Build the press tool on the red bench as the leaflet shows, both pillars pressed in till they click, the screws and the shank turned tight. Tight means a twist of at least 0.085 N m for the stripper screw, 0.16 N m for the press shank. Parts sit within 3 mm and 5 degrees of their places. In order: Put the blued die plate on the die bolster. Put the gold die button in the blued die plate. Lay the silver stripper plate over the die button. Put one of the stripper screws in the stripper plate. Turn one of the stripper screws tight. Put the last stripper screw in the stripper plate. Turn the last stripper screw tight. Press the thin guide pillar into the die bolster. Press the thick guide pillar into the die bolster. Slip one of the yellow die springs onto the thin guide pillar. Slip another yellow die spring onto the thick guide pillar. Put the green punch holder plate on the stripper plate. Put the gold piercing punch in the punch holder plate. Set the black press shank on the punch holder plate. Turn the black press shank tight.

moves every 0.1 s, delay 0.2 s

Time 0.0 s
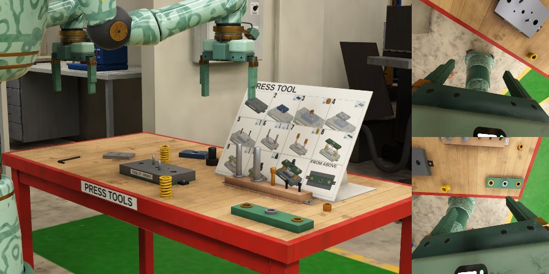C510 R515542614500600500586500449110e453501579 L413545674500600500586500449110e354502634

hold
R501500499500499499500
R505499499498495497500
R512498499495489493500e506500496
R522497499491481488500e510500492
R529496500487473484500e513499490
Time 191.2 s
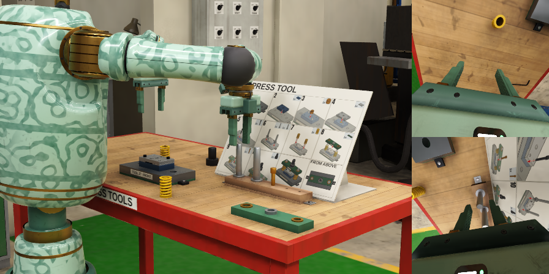C510 R525581671500600500572500569040e517524599 L455571769500600500428500431072e386524789

R499530500
R499525500
R499514499
hold
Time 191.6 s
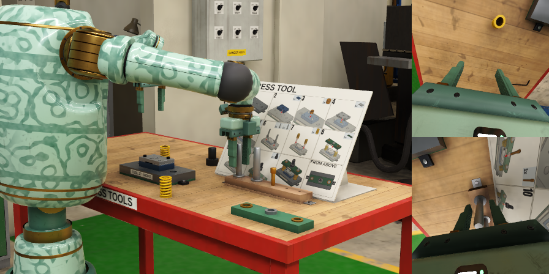C510 R525595671500600500572500569040e516532600 L455571769500600500428500431072e386524789

hold
hold
R500500500501500500460
hold
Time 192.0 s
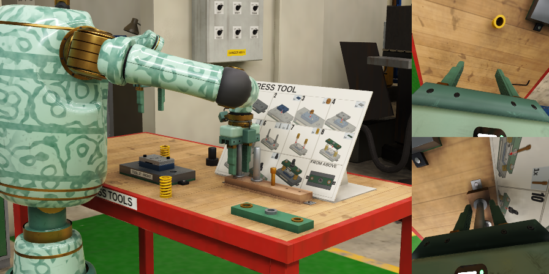C510 R525599671500600500572500569040e515534600 L455571769500600500428500431072e386524789

R500499500500500500500
hold
R499497500
R499487500
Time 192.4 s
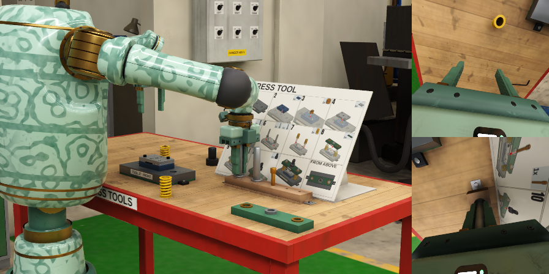C510 R525599671500600500572500569016e515535600 L455571769500600500428500431072e386524789

R498477500
R491474505
R480475511
R465477519
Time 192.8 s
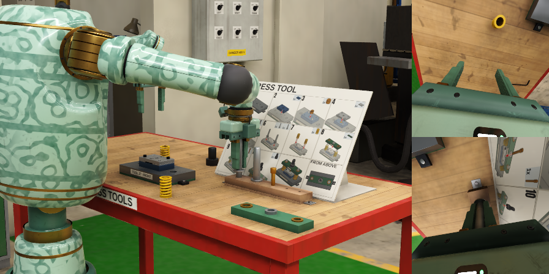C510 R524594671500600501572500569016e516532599 L456571769500600500428500431072e386524789

R454479525
R447482529
R445484530
R444485530
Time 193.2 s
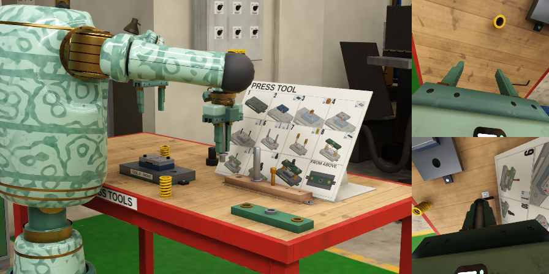C510 R511584679500600501572499569016e517526606 L455571769500600500428500431072e386524789

R444485530500500500500
R444486531
R444488530
R445494529500500500500e478495550
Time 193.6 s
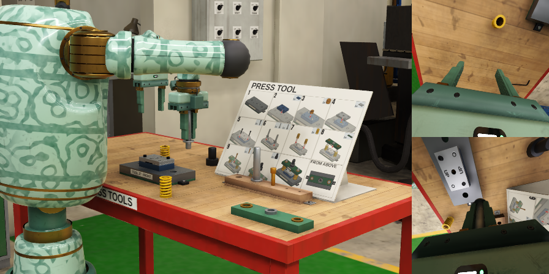C510 R486578692501600501572499569016e515519625 L455571769500600500428500431072e386524789

R449503528
R458518523
R469530517
R483532509
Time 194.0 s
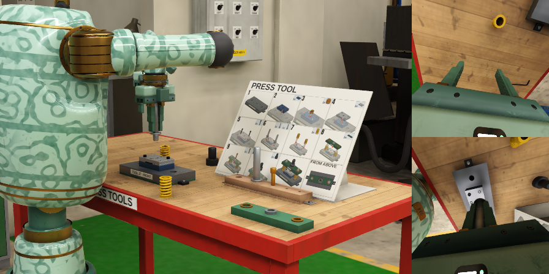C510 R463576704501600500572500569016e506516647 L455571769500600500428500431072e386523789

R493526503
R498515500
R500505500
hold
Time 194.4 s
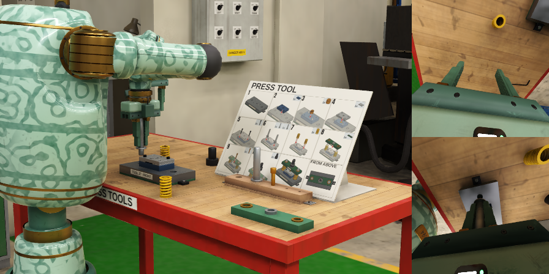C510 R454589709500600500572500569016e500525654 L455571769500600500428500431072e386523789

hold
R500505499
R499510499
R499508499
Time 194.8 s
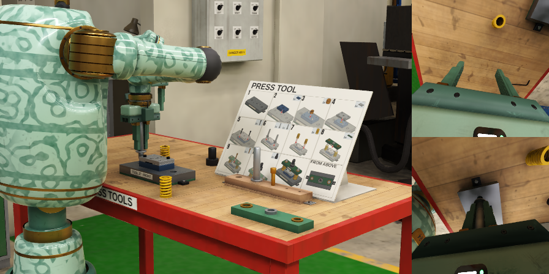C510 R454590709500600500572499569016e500526654 L455571769500600500428500431072e386523789

R500504500
R500503500
R500502500
R500501500
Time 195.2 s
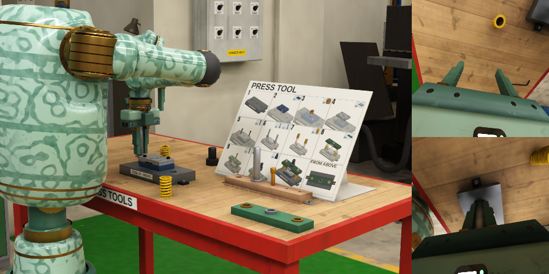C510 R454594709500600500572500569016e499528654 L455571769500600500428500431072e386523789

R500500500
hold
hold
R500506500
R500512500
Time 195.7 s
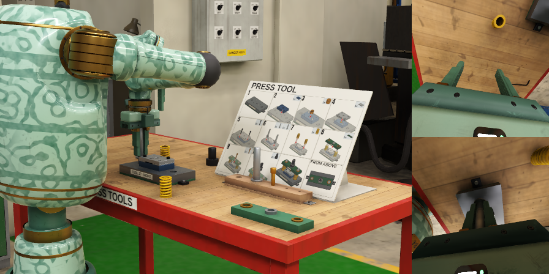C510 R453595709500600500572500569016e499529654 L455571769500600500428500431072e386523789

R500512500
R500509500
R500508500
R500511500
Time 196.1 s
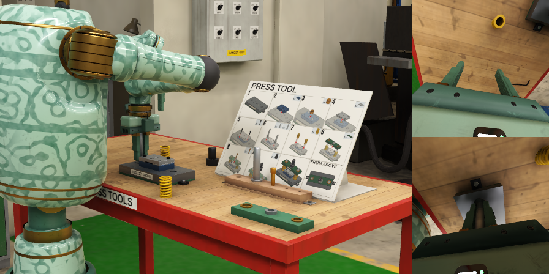C510 R453599709500600500572500569016e499532654 L455571769500600500428500431072e386523789

R500511500
hold
hold
R500506500
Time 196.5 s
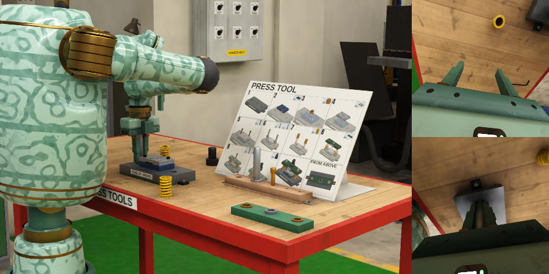C510 R453600709501600501572499569016e499532654 L455571769500600500428500431072e386523789

R500503500
R500500500
R500497500
R500496500
hold
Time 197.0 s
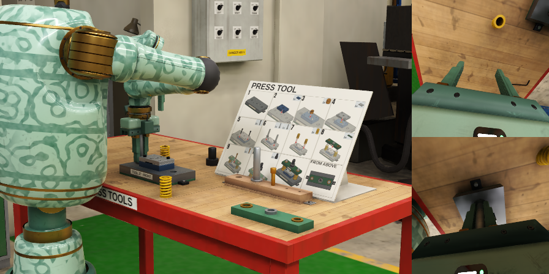C510 R453600709501600501572499569016e499532654 L455571769500600500428500431072e386524789

hold
R500496500499500500527
hold
hold
hold
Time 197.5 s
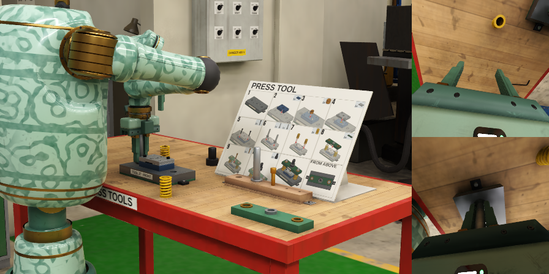C510 R453599709501600501572499569034e499532654 L455571769500600500428500431072e386523789

R500492499
R500478500e503488499
R500464500
R500454500500500500500
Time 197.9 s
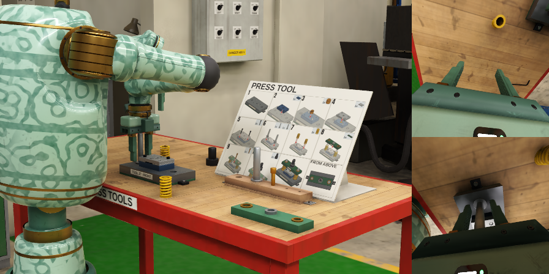C510 R454597709501600500572499569043e499530654 L455571769500600500428500431072e386523789

R500455500
R500464500
R513476491
R537485476
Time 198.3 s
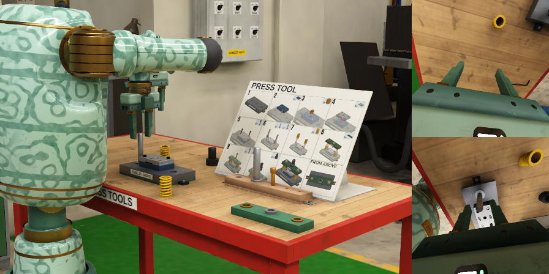C510 R453580709501600501572499569043e500518654 L455571769500600500428500431072e386523789

R554491466500500501500e531501448
R559496463e528506443
R559499463e523507441
R559500463
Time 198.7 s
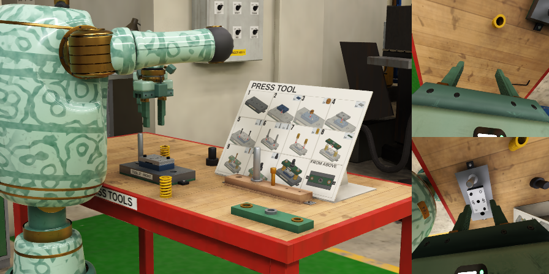C510 R467572701500600501572499569043e509513641 L455571769500600500428500431072e386523789

R559502462
R560502462499500500500
R560501463
R559501463
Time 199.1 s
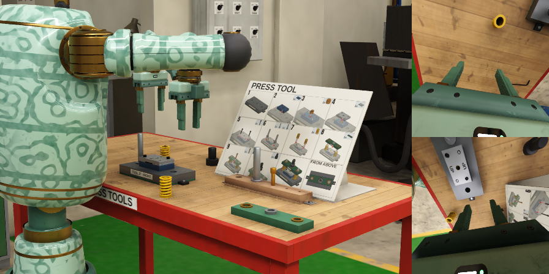C510 R493572685500600501572499569043e517516616 L455571769500600500428500431072e386523789

R558502463
R557501465
R549501470
R536501477
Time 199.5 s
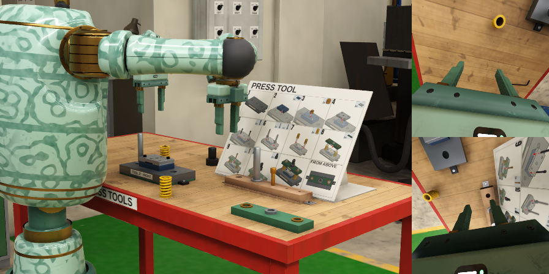C510 R519572670499600501572500569043e517519597 L455571769500600500428500431072e386523789

R522501486
R510500494
hold
R500500500500500500500
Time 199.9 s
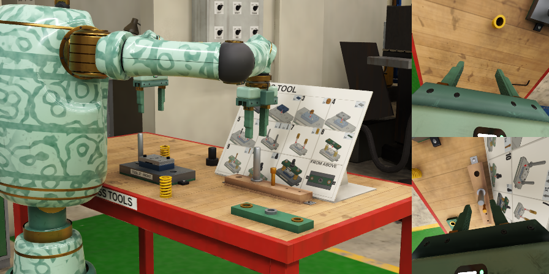C510 R535572660499600500572500569043e516520590 L455571769500600500428500431072e386523789

hold
hold
R499513499
R498526499
R499532499
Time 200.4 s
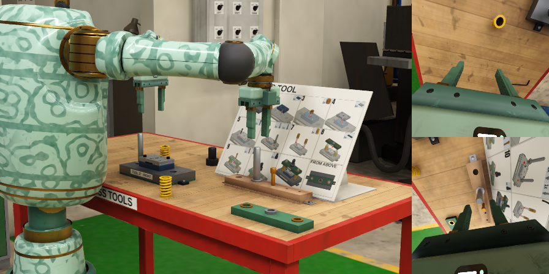C510 R536572659500600500572500569043e516520590 L455571769500600500428500431072e386523789

R499532500
R499533500
R499532500
R499530500
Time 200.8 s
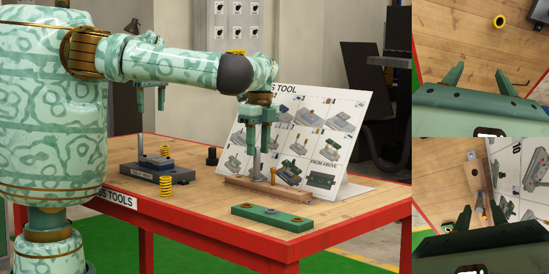C510 R536585659499600500572501569043e515527590 L455571769500600500428500431072e386523789

R499525499
R500514499
hold
hold
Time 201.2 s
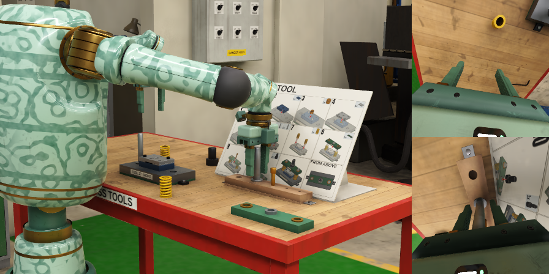C510 R536598659499600500572501569043e514534591 L455571769500600500428500431072e386523789

hold
R499500500500500499460
R499500500500500499460
R500500500500500500460
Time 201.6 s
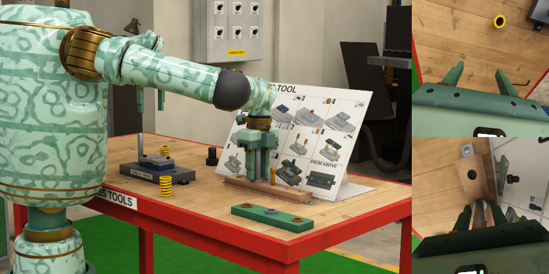C510 R536599659500600500572500569043e514535591 L455571769500600500428500431072e386523789

R500499500500500500481
hold
hold
R500493499
R500482500
